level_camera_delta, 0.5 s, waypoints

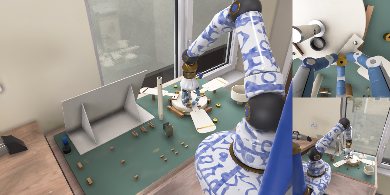R 173 630 960, 1 100 0, 23 0 -97, 21, tips 0 -17 147, 18 10 147, -16 9 147. Base. Camera 733, -4 52 85, 100 8 0

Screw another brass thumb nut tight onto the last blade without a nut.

R500500499500508500481t500510494i486492493m514492492 B500500500
